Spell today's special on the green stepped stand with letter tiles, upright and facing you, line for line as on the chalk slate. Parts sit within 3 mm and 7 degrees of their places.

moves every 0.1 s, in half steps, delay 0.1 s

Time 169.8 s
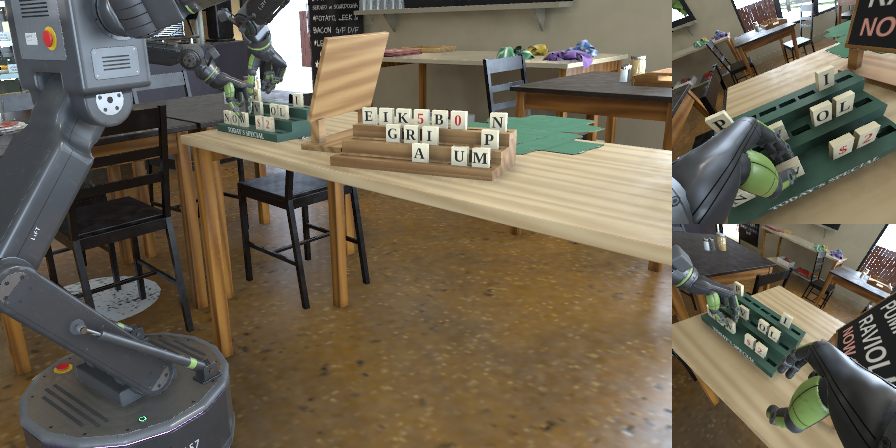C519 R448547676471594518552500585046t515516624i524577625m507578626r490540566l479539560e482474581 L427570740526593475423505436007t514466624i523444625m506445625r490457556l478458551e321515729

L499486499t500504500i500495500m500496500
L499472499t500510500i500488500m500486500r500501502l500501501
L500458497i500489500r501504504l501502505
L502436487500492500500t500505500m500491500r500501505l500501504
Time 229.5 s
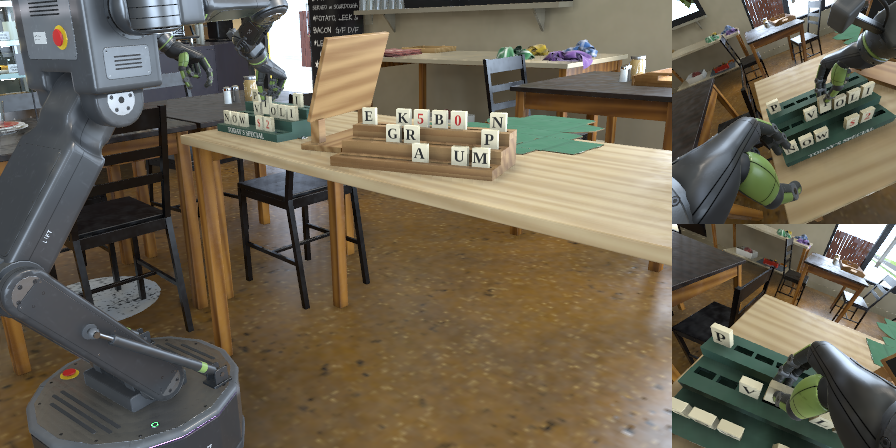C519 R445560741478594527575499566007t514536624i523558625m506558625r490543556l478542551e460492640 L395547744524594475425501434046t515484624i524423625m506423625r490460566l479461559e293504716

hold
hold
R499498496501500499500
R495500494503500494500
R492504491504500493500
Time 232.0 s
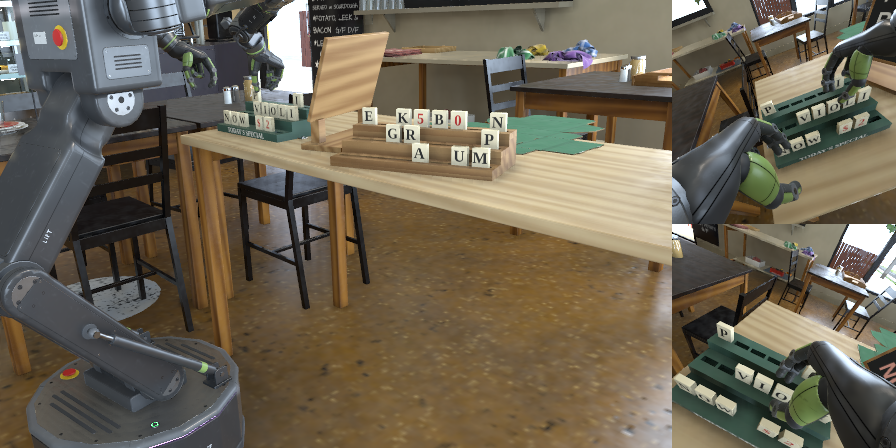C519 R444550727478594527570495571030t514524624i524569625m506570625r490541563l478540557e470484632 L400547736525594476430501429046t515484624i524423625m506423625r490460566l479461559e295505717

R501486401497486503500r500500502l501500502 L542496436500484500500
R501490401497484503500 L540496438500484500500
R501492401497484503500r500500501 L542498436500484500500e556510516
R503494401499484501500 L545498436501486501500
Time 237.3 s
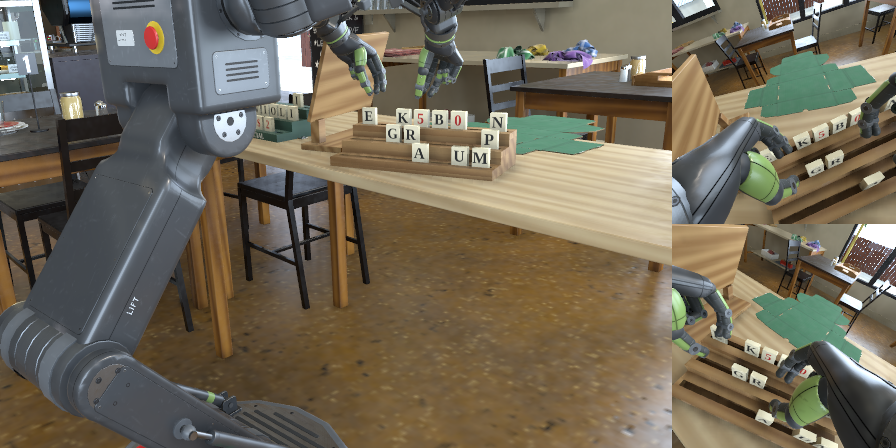C519 R548543602470594517551500586030t514524624i524569625m506570625r490540566l479539560e559472499 L523543625529594482449499414028t515474624i524432625m506430624r490460565l478461559e423511637

R577498551 L560498532t500500501i500501500m500500501r500500501l500500501e546494485
R572500548 L556500530t500503501i500498501e544496483
R561504542 L546504526i501497501e537496484
R535512525 L525510515
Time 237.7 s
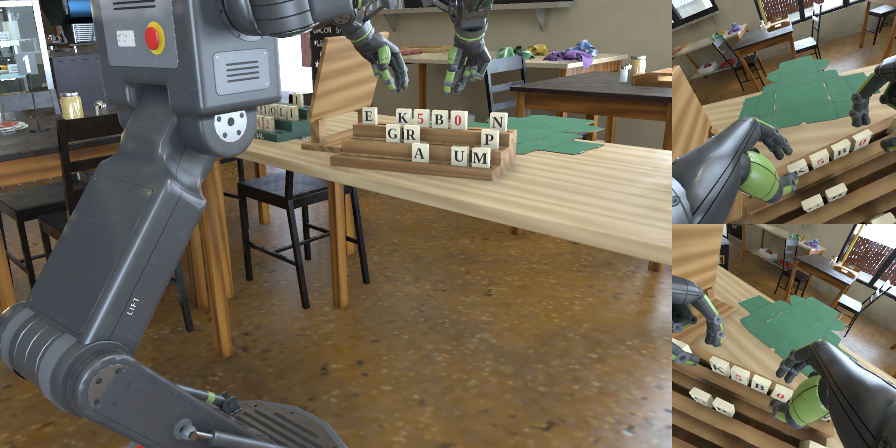C519 R565544613470594517551501586030t514524624i524569625m506570625r490540566l479539560e559479508 L536543632529594482449499414027t515474624i523432625m506431625r490460566l478461560e433509634

R510516507 L507514504i500499500
L496510498
R496500496
hold
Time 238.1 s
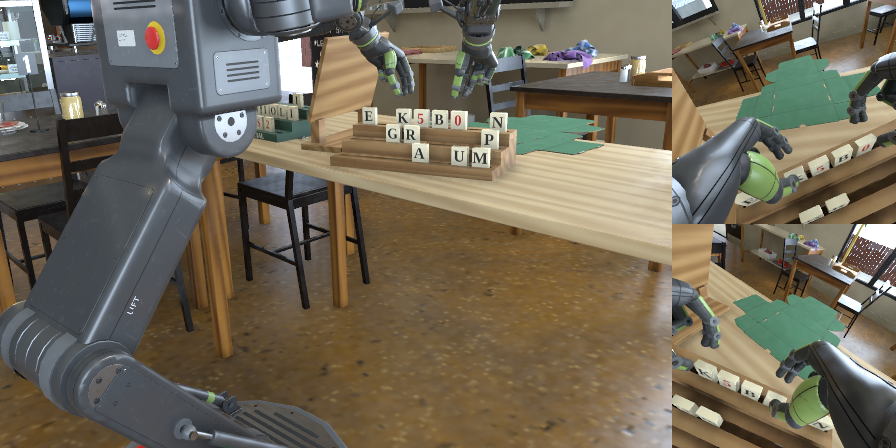C519 R568547616470594517551500586030t514524624i524569625m506570625r490540566l479539560e558483512 L539546633529594482449500414030t515475625i524431626m506431625r490460566l478461560e436509632

hold
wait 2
R494498500
L496498498
hold
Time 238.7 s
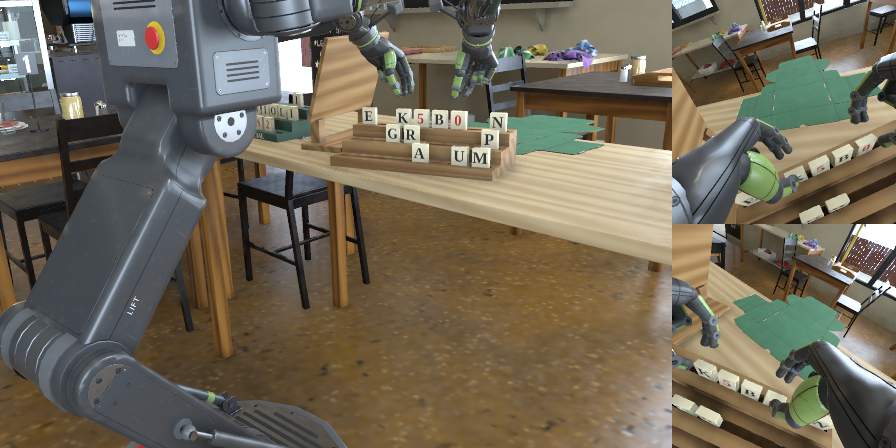C519 R568547616471594517551500586030t514524624i524569625m506570625r490540566l479539560e558483512 L538546634529594482449500414030t515475625i523431626m506431625r490460566l478461560e436510632

R497498500
hold
hold
R501518499t501505500i500496500m500495500 L500516500499500499500t500494500i500506500m500505500
R506538497 L501536499
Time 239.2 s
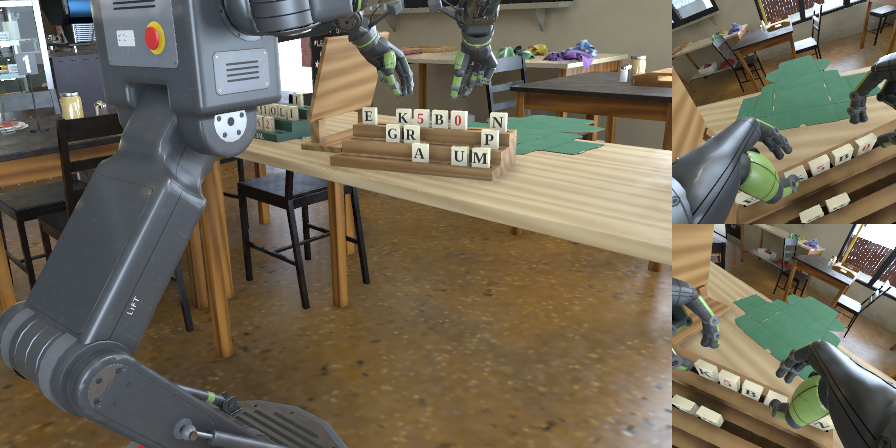C519 R568547616471594517551500586030t514524624i524569625m506570625r490540566l479539560e558483512 L538546634529594482449500414030t515475625i523431626m506431625r490460566l478461560e435510633

R503544497t500505500m500495500 L501544499t500494500i500506500m500505500
R500536497t500504500i500496500m500495500 L500538500t500495500i500507500m500505500
R499526499t500504500i500496500m500495500 L497528500t500495500i500506500m500505500
R496518498t500504500m500495500 L496518498t500495500i500507500m500505500
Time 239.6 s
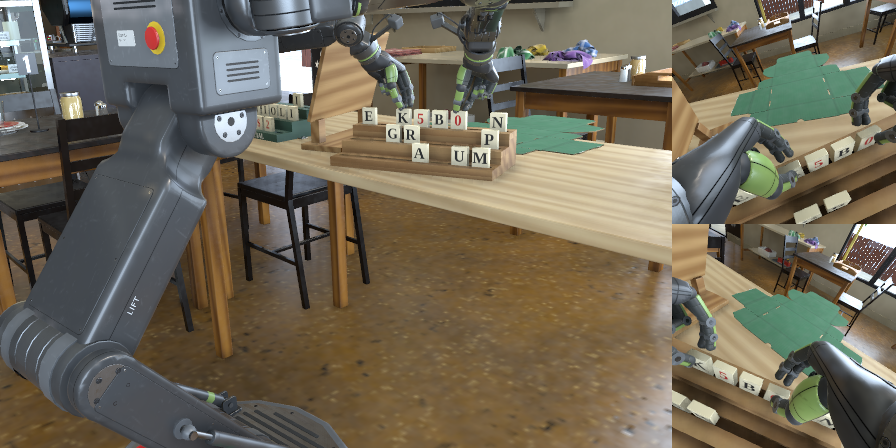C519 R569556616471594517551500586020t515530624i524565625m506564625r490540566l479539560e558488513 L539554634530594482449499414017t515469625i524438626m506437625r490460566l478461560e435514631

R496506498t500504500i500496500m500495500 L496506498t500495500i500507500m500505500
Rt500504500i500496500m500495500 Lt499500500i500502499m500505500
Rt500504500i500496500m500495500 L497500500t500495498i499504498m500502499
Rt500499500i500496500m500500499 Lt501487496i499507497m500503498r500500498l501500498
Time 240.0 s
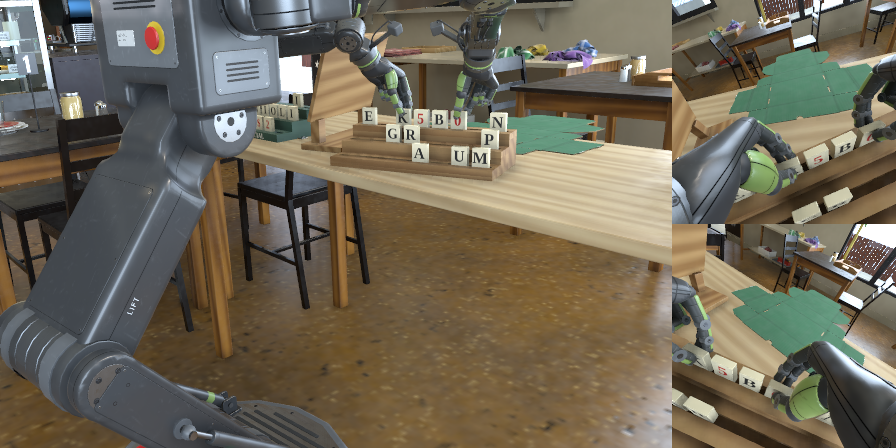C519 R569558615471594517551500586011t515534625i524560625m506558626r490540566l479539560e558490514 L539557633530594482449500414009t515467625i524443627m506442626r490460566l478461560e435516631

Lt502479493i498509497m500505497r500500497
Rt501509497i499498499m500495497r500500499l500500499 L497496500t502479492i498510496m500508496l501500497
R497490500t501517495i498496498m500491497r500500497l500500497 L497488500t502480493i497512496r500500497
R497476500t502522492i498494497m500490496 L497476500m499509496r500500497l501500497
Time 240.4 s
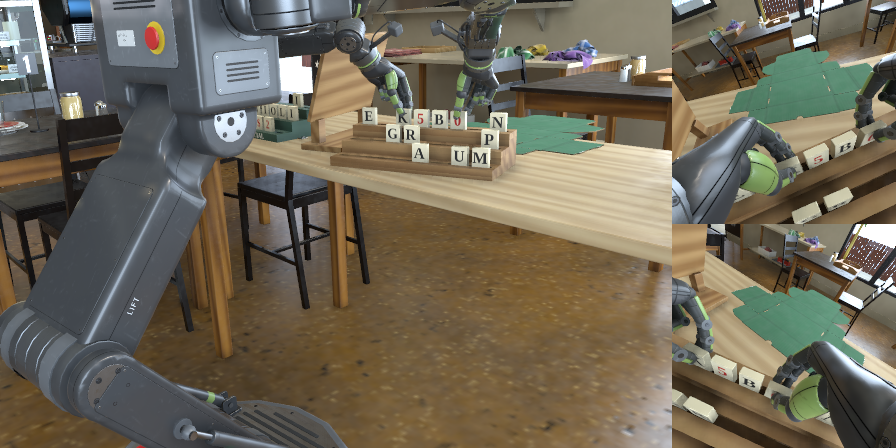C519 R569558615471594517551500586010t515533625i524557625m506558625r490540566l479539560e558490514 L539557634530594482449500414007t515464624i524443626m506442625r490460564l479461558e435516631

R496458498t502520493i499492497m499490496r500500497l501501497 L499460499t502481493r500500497
R497446497i499492497r500500497l501501498 L497446497r500500497l500500498
R499432499r500500497l501501498 L496432498r500500497l500500498e504462507
R492428497501500501500t501518493r500500497l500500498 L493428498
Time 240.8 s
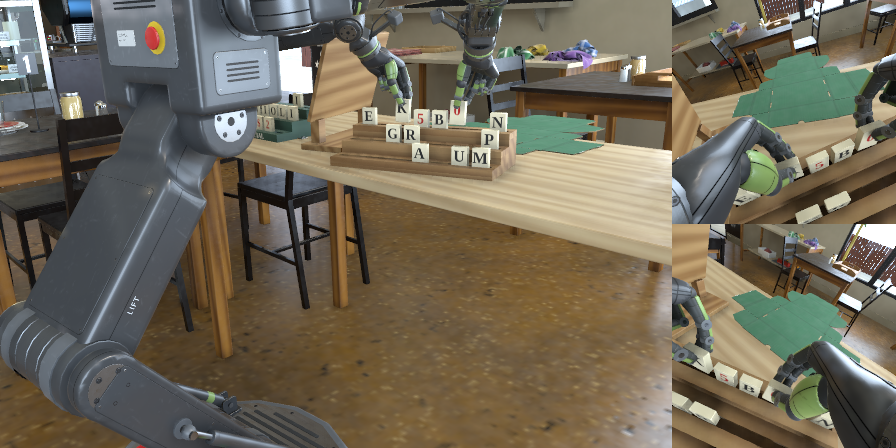C519 R569551615471594517551500586007t516536624i524558625m506557625r490540562l479540556e559486512 L539550633530594482449500414007t515465624i524443626m506442625r491460560l479461555e435513632

R462446486500504500500e496452484 L471450492500506500500r500499498l500499498
R432472474500510500500m500490495r500501497l500500498e492436480 L444476484500510500500
R413484466500514500500e489436477 L426490482500512500500
R408490463500514500500e495464477 L420494479500514500500r499499499l500499499
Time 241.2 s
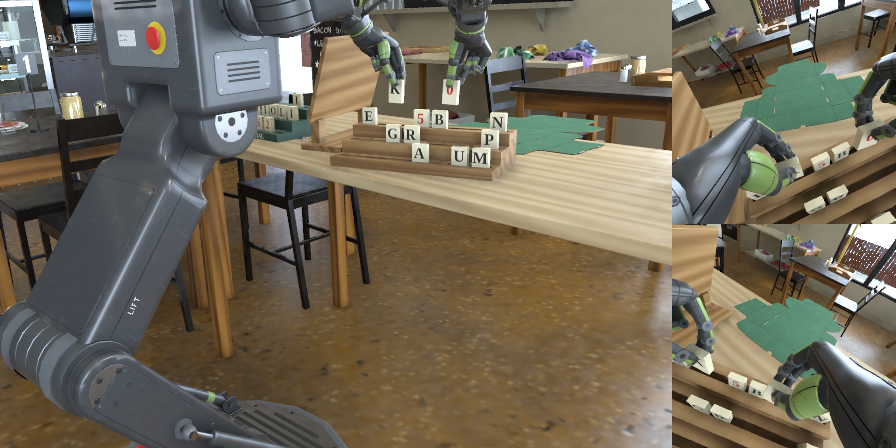C519 R562540613471594519554500584007t516536624i524558625m506557625r490540559l479540554e558475508 L533539632529594481446500416007t515465624i524443626m506442625r491459558l479460552e430507635

R408494463500516500500t501518494r499501498l500501498e499484482 L420496479499516501500
R408496463499516501500 L423498479499516501500
R409496464499514501500 L426498479499514501500r500499499l500499499
R409498464500514500500m499489495r500502499 L423498479500514500500
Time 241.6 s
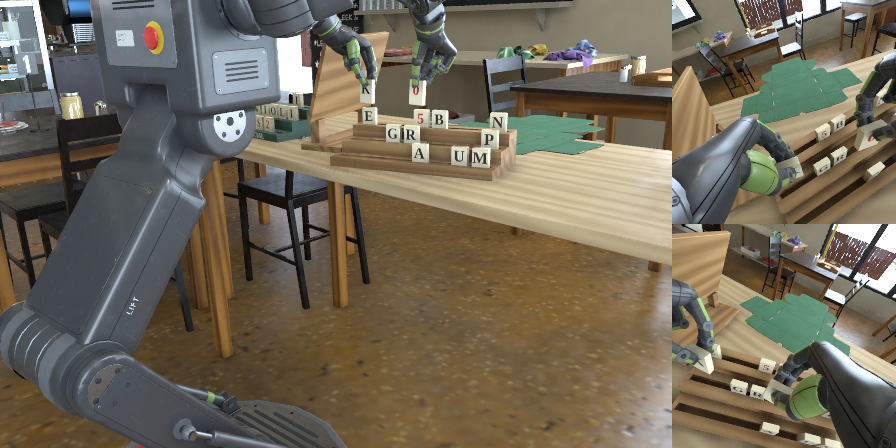C519 R542539604474594522563500578007t516536624i524558625m507557625r490542557l478541552e557469503 L515538627527594478437500423007t515465624i524444626m506442625r490459557l478459552e414508639

R408498463500514500500 L422498477500514500500
R406496464500514500500 L423498479499514501500
R408496463499514501500e483482538 L424498478499514501500
R411498463499514501500 L426498479500514500500
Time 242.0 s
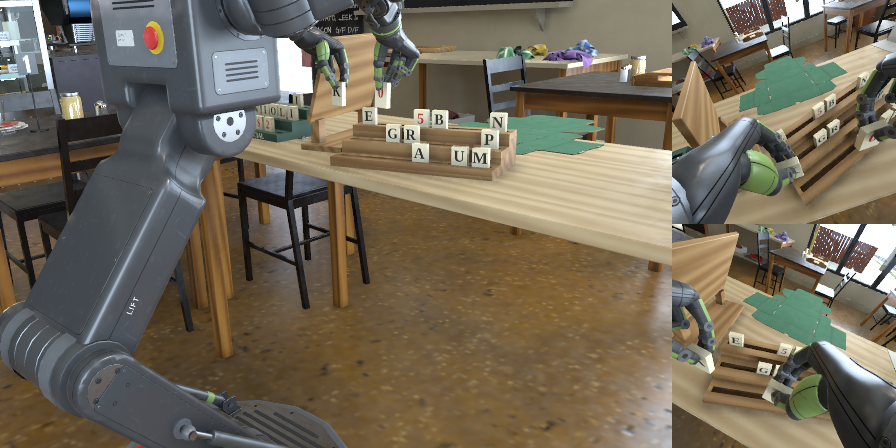C519 R522538597476594525571499571007t516536624i524558625m507557625r490543556l478542551e556467506 L499538622524594476429500430007t515465624i524444626m506442625r490458556l478458551e398508640

R420498468500512500500 L433498481500514500500
R436500472500510500500 L445498483499510501500
R464500485499506501500 L471498489499506501500
R489500494
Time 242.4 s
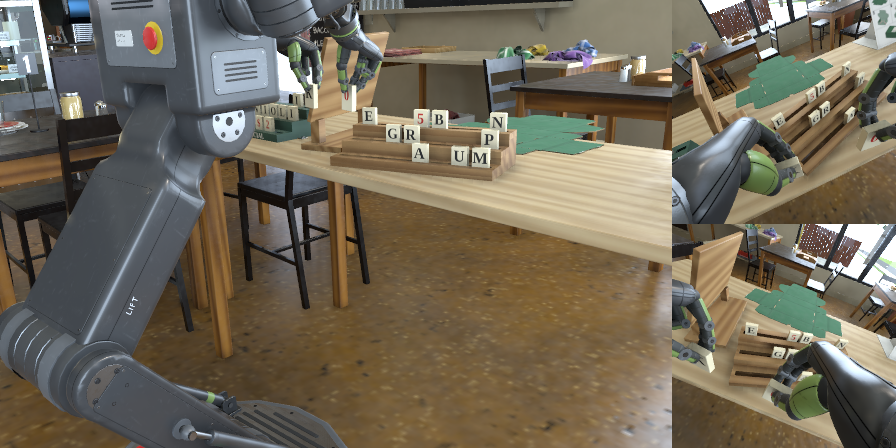C519 R505538590479594527577499564007t516536624i524558625m507557625r490543556l478542551e551464516 L484538618522594474423500436007t515465624i524444626m506442625r490458556l478458551e382507638

hold
hold
hold
hold
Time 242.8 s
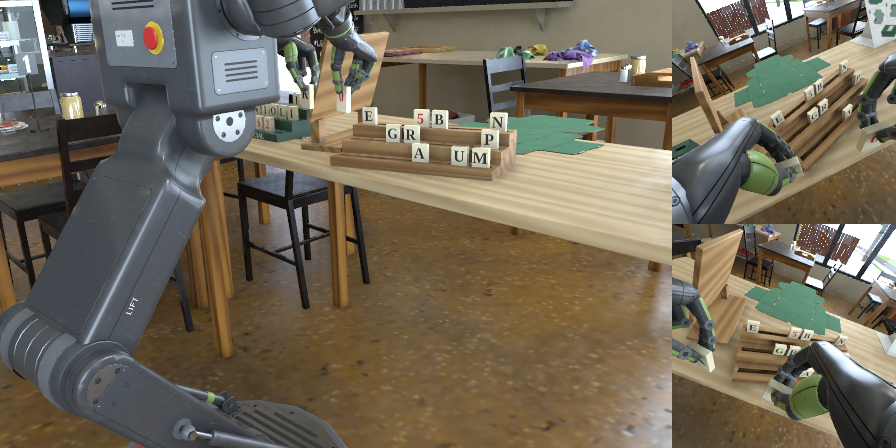C519 R504539589478594526578500563007t516536624i524558625m507557625r490543556l478542551e551464517 L483539618521594473422500437007t515465624i524444626m506442625r490458556l478458551e381506638

R499496496
hold
hold
hold
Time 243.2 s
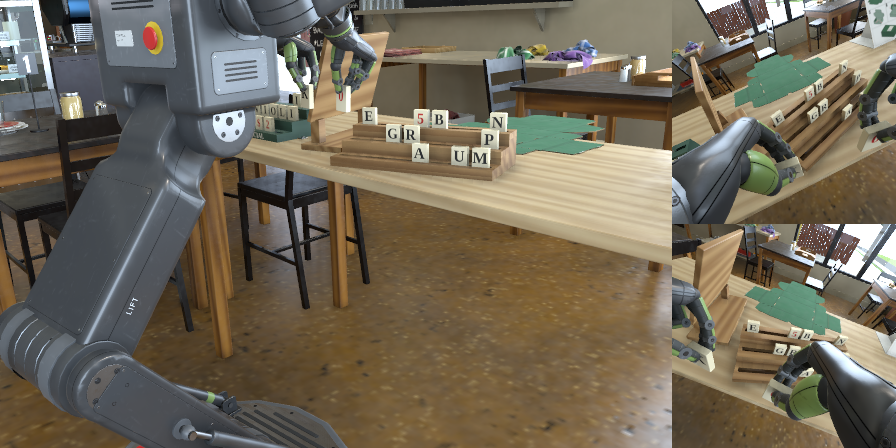C519 R503538589478594526578500563007t516536624i524558625m507557625r490543556l478542551e551464517 L483539618521594473422500437007t515465624i524444626m506442625r490458556l478458551e381506638

B500502500
B502508500
Rt500518494i499493498m498488494 B504517501
B506526502
L494500505499500499500 B507533502
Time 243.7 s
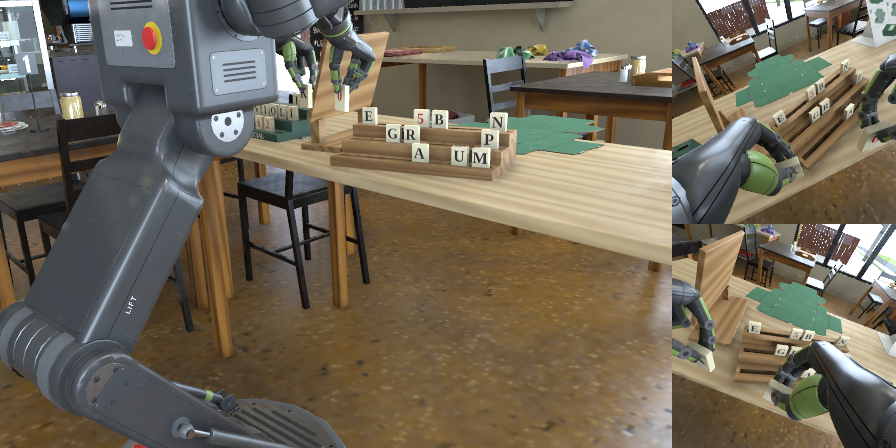C519 R502538591478594527578500563007t516536624i524558625m506557625r490543556l478542551e549464520 L481538620521594474422500437007t515465624i524444626m506442625r490458556l478458551e379506641

B508540503
B510547503
B511552503
B512556503
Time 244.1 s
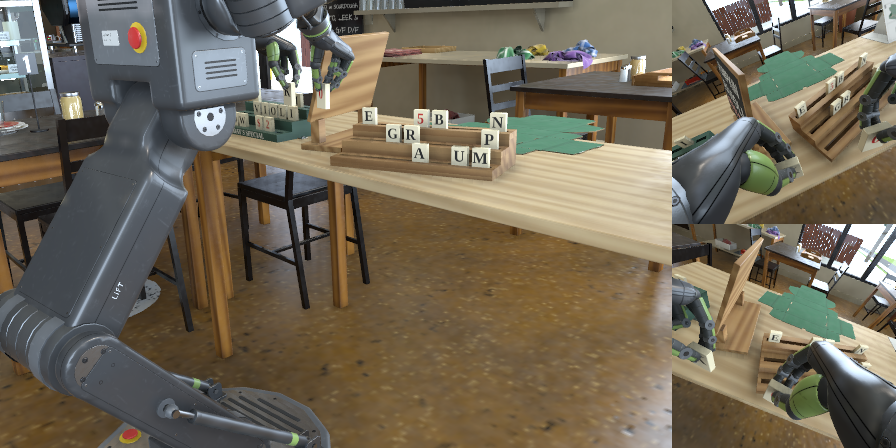C519 R491538607478594526577500564007t515535625i524558625m505556625r490543556l478542551e538464536 L470538635522594473423500437007t515465624i524444626m506442625r490458556l478458551e367506654

L497498500 B512559504
B513560504
B513560504
B513559503
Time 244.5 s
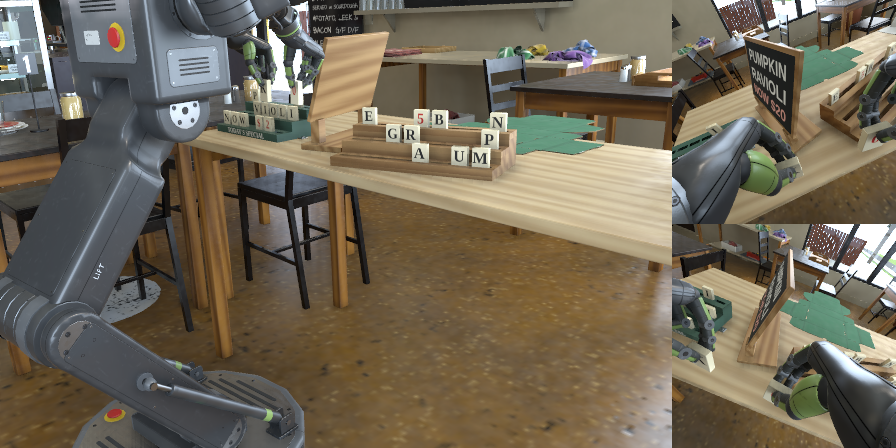C519 R474538629478594526576500565007t515535625i524558625m505556625r490543556l478542551e523464558 L453539657522594474423500436007t515465624i524444626m506442625r490458556l478458551e351506675

Rt499518493m501489494 B512557503
Lt504481493i498512495r500499499 B511552503
B510548503
B509542503
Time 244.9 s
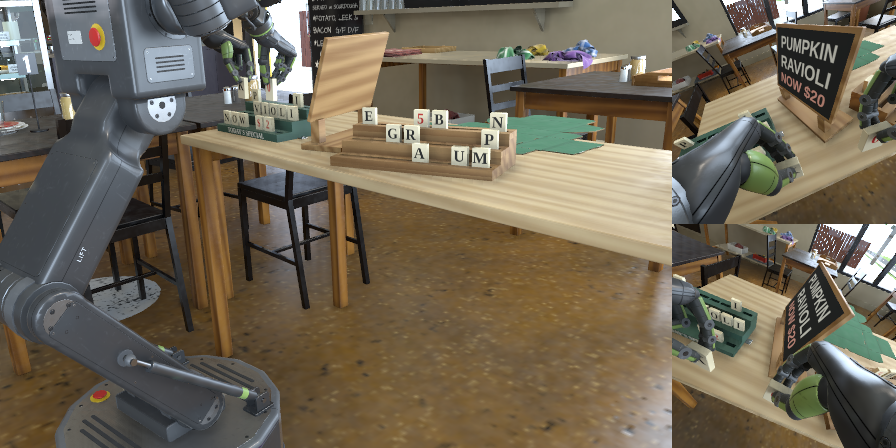C519 R458538650478594525576500565007t515535624i524558625m507556625r490543556l478542551e507464579 L436539678523594474424500435007t515465624i524444626m506442625r490458556l478458551e334506695

B507535503
B506527502
B504519501
B502510500
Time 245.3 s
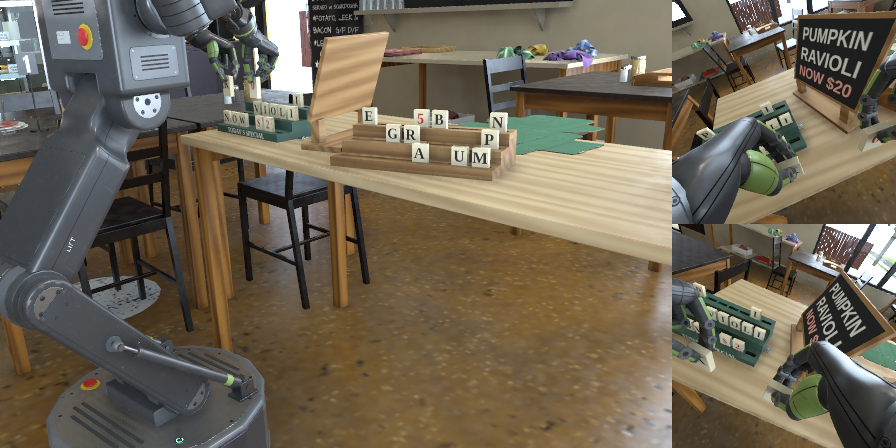C519 R447538663477594525575500566007t515535624i524558625m507556625r490543556l478542551e498464592 L425539691523594474425500434007t516465625i525444626m506442625r490457556l478458551e323506707

hold
hold
hold
hold
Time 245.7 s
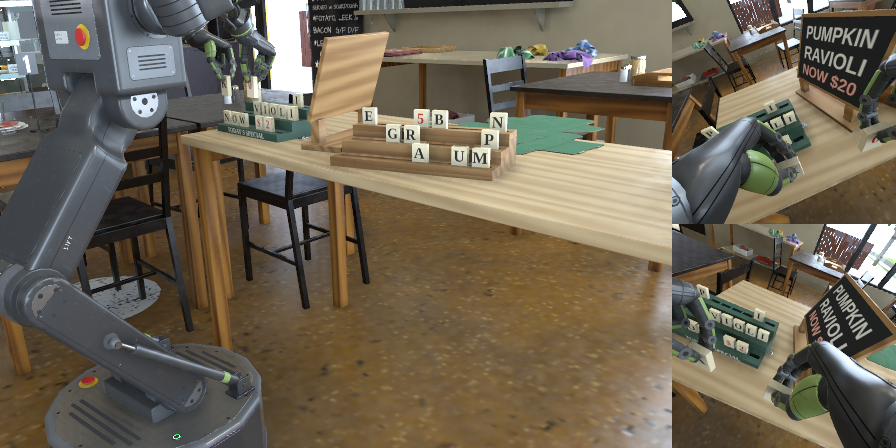C519 R446538665477594525575500566007t515535624i524558625m507556625r490543556l478542551e496464594 L424538693523594474424500434007t516465625i525444626m506442625r490457556l478458551e322506709

hold
hold
hold
hold
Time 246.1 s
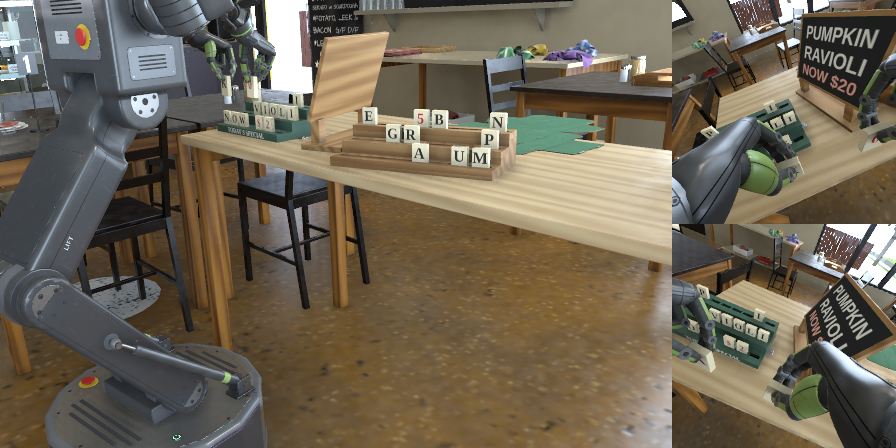C519 R446538665477594525575500566007t515535624i524558625m507556625r490543556l478542551e496464595 L424538693523594474425500434007t516465625i525444626m506442625r490457556l478458551e321506709

R506498519 L516498518
R511498541501498499500 L535498541500498500500
R518502563501496499500 L553498563
R520504574 L561500574500496500500
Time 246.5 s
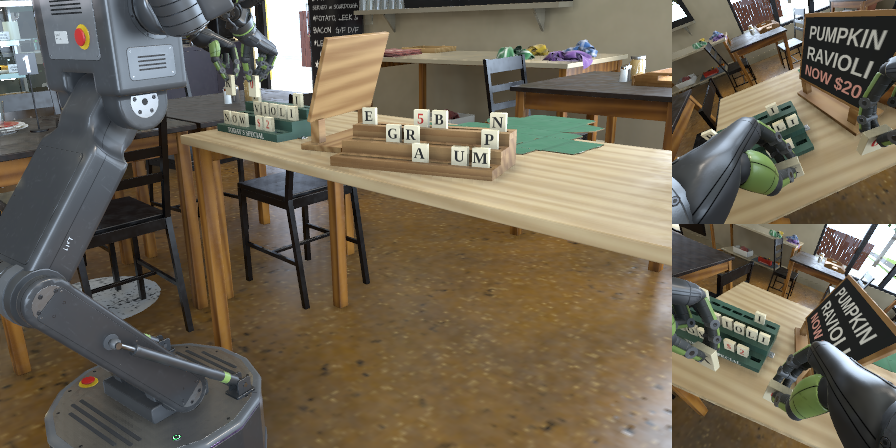C519 R447538670478594526575500566007t515535624i524558625m507556625r490543556l478542551e495464597 L428538698523594474425500434007t516465625i525444626m506442625r490457556l478458551e324507710

R520508580503496500500 L565500579501496499500
R519510578503496500500e483516538 L565498579501496499500
R520516574501496499500 L564498577501496499500e563498506
R520524574501496499500 L564498577e566496504
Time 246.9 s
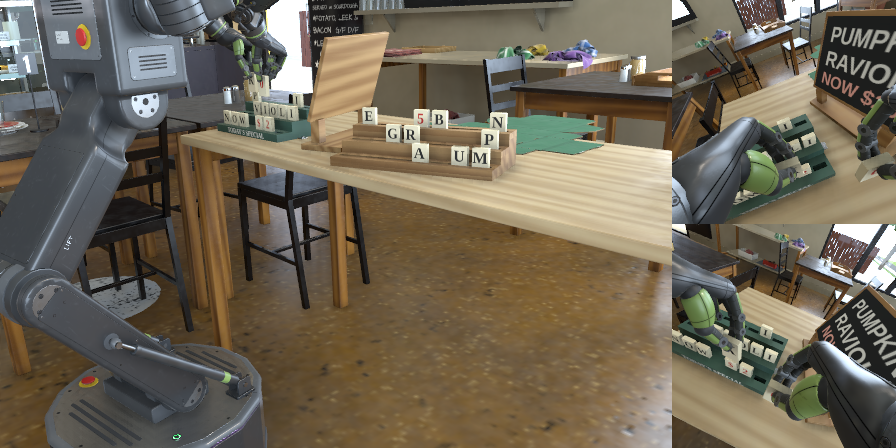C519 R451540687477594525573499569007t515535624i524558625m507556625r490543556l478542551e492468604 L442539715524594474427500432007t516465625i525444626m506442625r490457556l478458551e337508712

R517538569503496500500 L565500579501496499500e572494501
R516550559 L565504579
R513558540503498497500 L558506571503496500500
R506562521503498497500 L549512558
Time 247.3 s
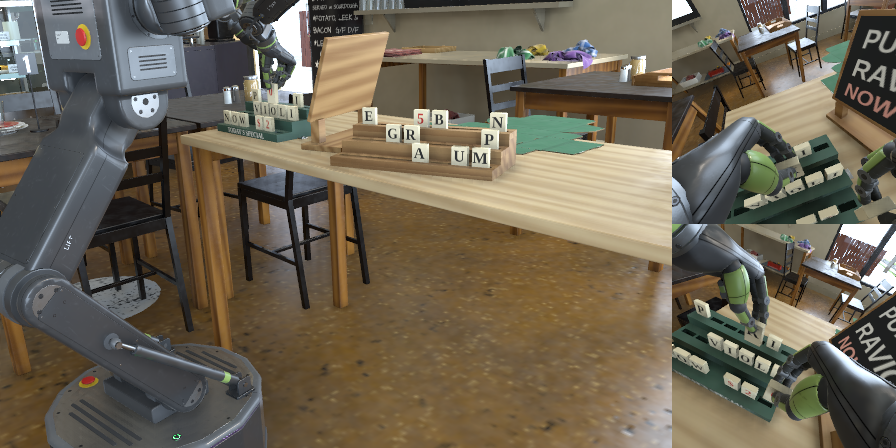C519 R455549703476594525571499571007t515535624i524558625m507556625r490543556l478542551e489475613 L456540733524593474428500431007t516465625i525444626m506442625r490457556l478458551e353507712

R503562506 L529532534503498497500
R501558499 L508550509
R499548496e503550506 L500548497
R497534497e506550500 L499532496
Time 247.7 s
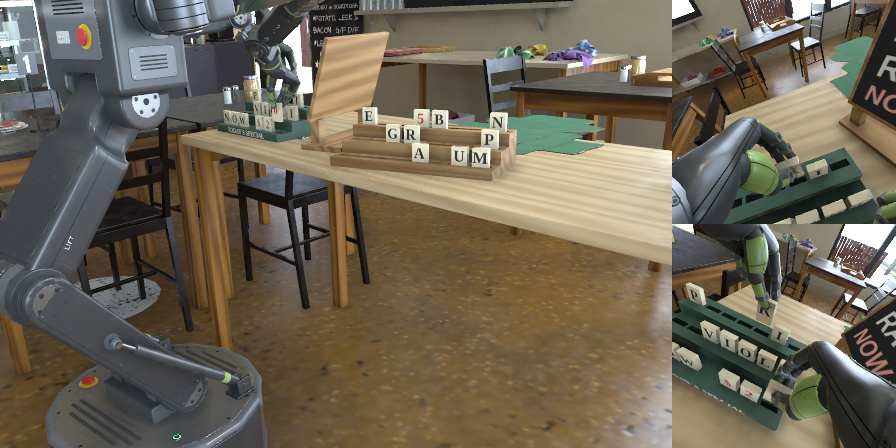C519 R456562706477594526570497572007t515535624i524558625m507556625r490543556l478542551e488485617 L463547742525593475429500430007t516465625i525444626m506442625r490457556l478458551e362510710

R500516497t500517494i499494498m498488494 L500516497
R502504496
hold
hold
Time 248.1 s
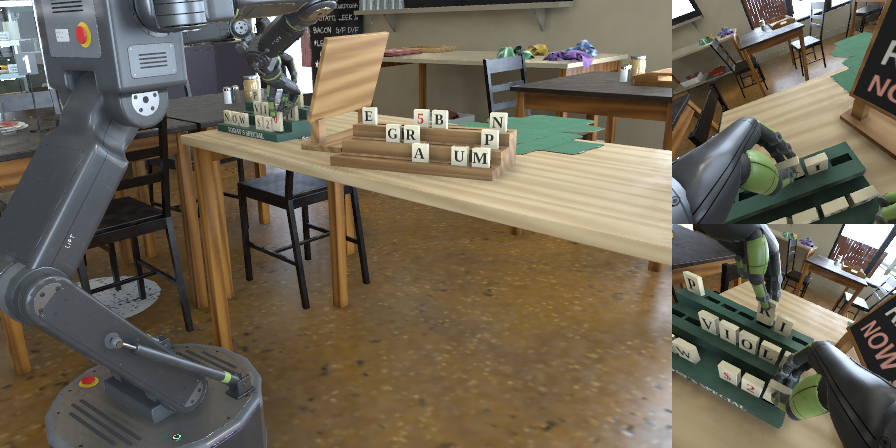C519 R456567706477594526570497571007t515535624i524558625m506556625r490543556l478542551e488491617 L463552742526594475429501430007t516465625i525444626m506442625r490457556l478458551e362512710

hold
hold
R501498499 L500496497
R503498497 L502496496i496513495m500508496
hold
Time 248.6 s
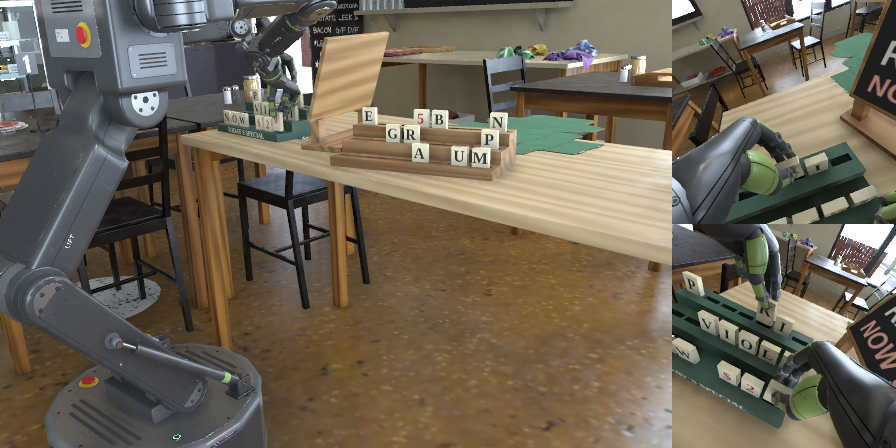C519 R456567706477594526570497571007t515535624i524558625m505556625r490543556l478542551e489491617 L463552742526593476429501429007t516465625i525444626m506442625r490457556l478458551e362512710

hold
hold
R499498499500498500500 L497500497499500499500
R497500497501498499500 L496504498497504497500
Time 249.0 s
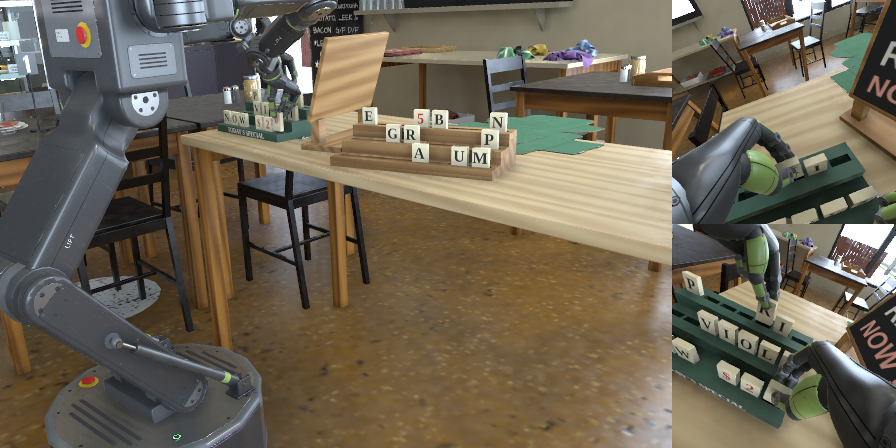C519 R456567706477594526570497572007t515535624i524558625m505556625r490543556l478542551e489491617 L463552742526593475429501430007t516465625i523443626m506443625r490457556l478458551e362512710

R497502494501498499500 L494506500496506496500
R499506496 L497506500
R501506499 L500508500
R503508500 L503508497
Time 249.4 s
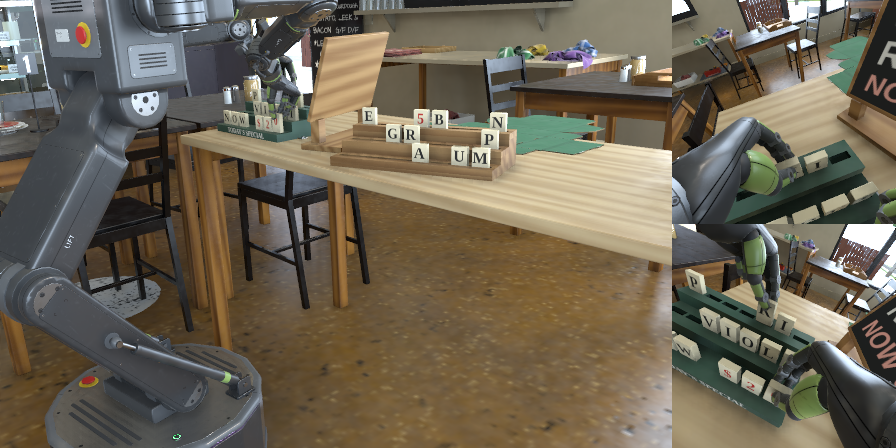C519 R456569706477594526569497572007t515535624i524558625m505556625r490543556l478542551e489492617 L462554742527592473427501431007t516465625i523443626m506443625r490457556l478458551e361513710

R501508499 L500508497
R500508497 L500508497
R499508496 L499508496501500499500
L499504496
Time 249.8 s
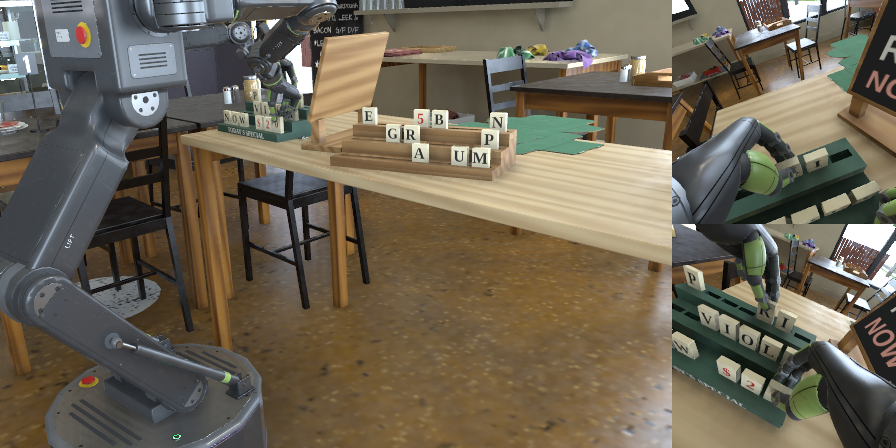C519 R456571706477594526569497572007t515535624i524558625m505556625r490543556l478542551e488493617 L463556742527592473427501431007t516465625i523443626m506443625r490457556l478458551e361514709

hold
R500498497
Rt499517494
Rt499514496i499495498m500491495 Lt502484494i499510496m500506497
R500500497t499505498i500498499m500496498 L500500497t501494498i500504499m500502499
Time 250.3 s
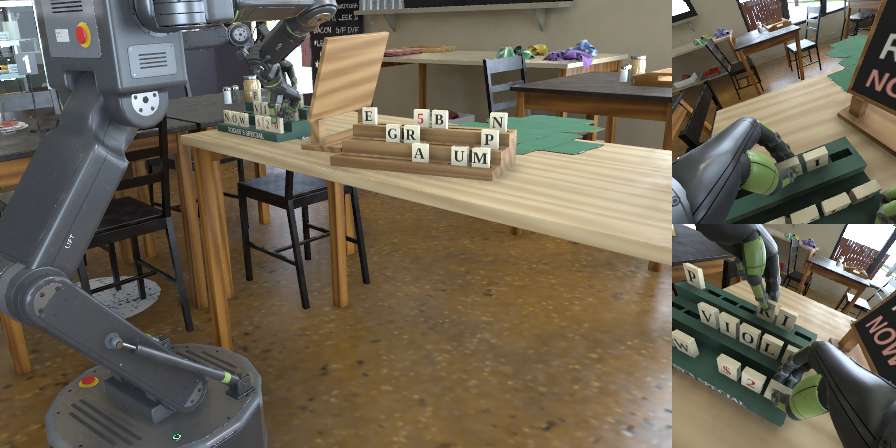C519 R456572706477594526569497572007t515535624i524558625m505556625r490543556l478542551e488494617 L462557742528592473427502431007t516465625i523443626m506443625r490457556l478458551e361515709

R500502497t500499500i500501500m500501500 L500502497t500501500i500499500m500499500
R500496497t500497500i500503500m500503500 L499496496t500503500i499497500m500497500
R499486499t500496500i500505500m500505500 L499486496t500504500i500495500m500495500
R500472497t500490500i500512500m500513500r500499502l501498502 L500472497t500511500i500486499m500488500r500501502l500501501
